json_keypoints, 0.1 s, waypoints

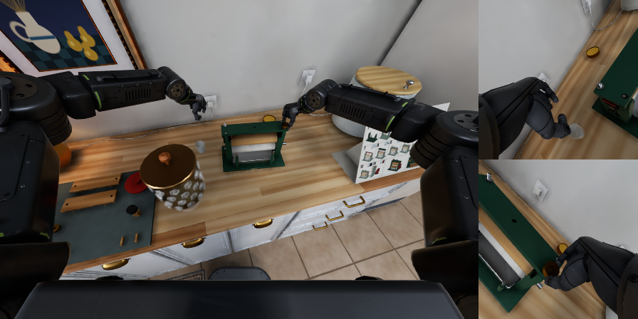R 660 -200 222, -3 4 -100, 95 33 -2, 14, tips 15 18 105, 13 52 105, 6 38 52, -9 36 47, -18 35 43. L 674 151 252, -4 -8 -100, -97 23 2, 15, tips 14 -20 90, 15 -59 92, 5 -37 62, -8 -34 55, -18 -33 50. Base. Head 0 52. Camera 130 -3 658, 61 0 -79, 0 -100 0
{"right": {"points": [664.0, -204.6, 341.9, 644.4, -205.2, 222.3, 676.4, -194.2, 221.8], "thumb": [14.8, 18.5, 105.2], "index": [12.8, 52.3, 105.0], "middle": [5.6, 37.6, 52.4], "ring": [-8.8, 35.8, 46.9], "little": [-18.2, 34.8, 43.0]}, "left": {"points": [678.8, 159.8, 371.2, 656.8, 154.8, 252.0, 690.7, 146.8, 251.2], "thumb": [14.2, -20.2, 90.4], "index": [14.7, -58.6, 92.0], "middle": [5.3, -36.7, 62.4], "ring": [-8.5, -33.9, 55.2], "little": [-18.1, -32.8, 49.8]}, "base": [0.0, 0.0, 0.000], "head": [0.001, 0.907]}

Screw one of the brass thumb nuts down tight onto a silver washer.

{"right": {"points": [666.2, -201.5, 344.2, 653.0, -200.6, 224.5, 671.1, -191.2, 224.3], "thumb": [17.4, 34.5, 101.2], "index": [14.4, 42.6, 102.0], "middle": [5.6, 37.7, 52.5], "ring": [-9.0, 36.0, 46.5], "little": [-17.6, 34.0, 43.8]}, "left": {"points": [679.1, 161.0, 370.8, 656.7, 155.8, 251.7, 691.4, 147.6, 250.9], "thumb": [14.8, -20.4, 90.4], "index": [14.7, -58.7, 91.9], "middle": [5.3, -36.7, 61.7], "ring": [-8.5, -33.4, 54.9], "little": [-17.4, -32.0, 49.3]}, "base": [0.2, -0.3, 0.000], "head": [-0.003, 0.907]}
